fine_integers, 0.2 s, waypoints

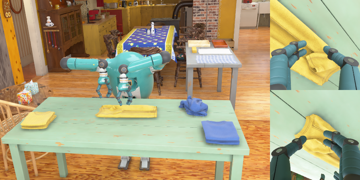R 419 -126 890, 14 0 -99, -65 75 -9, 40, tips 0 -29 146, 12 28 147, -12 28 147. L 539 48 884, 19 1 -98, 64 -75 12, 39, tips 0 29 146, 12 -28 147, -12 -28 147. Base. Camera 2310 417 1661, -92 -15 -35, -15 99 -4
41920,-12628,89001,-10597,28188,-802,3951,0,-2897,14585,1151,2756,14683,-1152,2771,14670,53904,4784,88443,28715,10750,2849,3935,0,2870,14555,1152,-2772,14677,-1152,-2779,14687,0,0,0

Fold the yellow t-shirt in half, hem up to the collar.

41579,-13032,88798,-8909,28991,-632,3931,0,-2913,14583,1152,2691,14677,-1151,2792,14668,54158,1592,88237,29445,9005,2332,3969,0,2805,14550,1151,-2745,14673,-1151,-2729,14682,-13,21,0
